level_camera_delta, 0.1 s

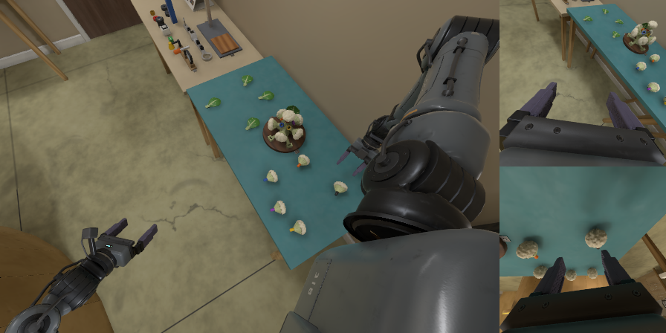R 415 796 359, -36 86 -36, 74 3 -67, 67. L -347 662 94, 19 66 73, 98 -7 -19, 94. Base. Camera 918, 0 91 41, 100 0 0

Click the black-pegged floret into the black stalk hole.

R514523476500489497500 L500500500 B500500500
